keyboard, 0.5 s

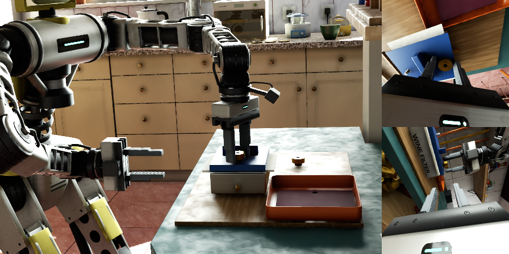R -95 385 1333, 98 0 -18, 1 -100 1, 40. L 80 373 1330, 0 100 0, -64 0 -77, 42. Base. Camera 469, -1 22 97, 100 6 0

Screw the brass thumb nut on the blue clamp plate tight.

L> q57
